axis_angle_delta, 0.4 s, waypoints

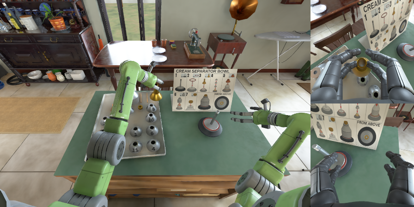R 573 -502 155, 73 20 -65, 26 -97 0, 116, tips 18 -66 147, 18 65 147, -18 66 147, -18 -66 147. L 717 -16 255, 54 -46 -70, -65 -76 -1, 9, tips 18 14 144, 18 -11 144, -18 -18 146, -18 17 146. Base. Camera 115 -3 712, 70 0 -72, 0 -100 0

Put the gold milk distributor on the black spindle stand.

right position: 0.0 -0.1 -0.6; rotation: -0.54 -0.05 -0.84 0.6; gripper: 11.6; thumb: 0.0 0.1 0.1; index: 0.0 0.0 0.0; middle: 0.0 0.0 0.0; ring: 0.0 0.0 0.0
left position: -3.7 -9.9 0.9; rotation: 0.01 0.05 -1.00 10.8; gripper: 0.0; thumb: 0.0 -0.6 -0.1; index: 0.0 0.7 -0.2; middle: 0.0 1.5 -0.5; ring: 0.0 -1.5 -0.5
base: 0.0 0.0 0.0
